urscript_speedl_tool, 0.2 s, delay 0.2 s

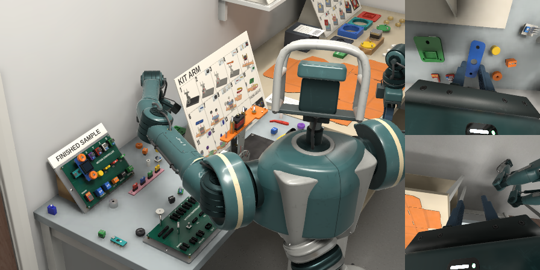R 555 977 1592, 0 100 0, -20 0 -98, 40. L -152 1118 1712, 0 100 1, -67 1 -74, 27. Base. Camera 1935, 0 54 84, 100 0 0

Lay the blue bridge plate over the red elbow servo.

speedl(in_tool([0.000, 0.000, 0.000, 0.00, 0.00, 0.00]), a=5) # right
rq_move(162) # right
speedl(in_tool([0.000, 0.124, -0.225, 0.02, 0.02, -0.68]), a=5) # left
rq_move(217) # left
set_base([0.000, 0.000, 0.00])
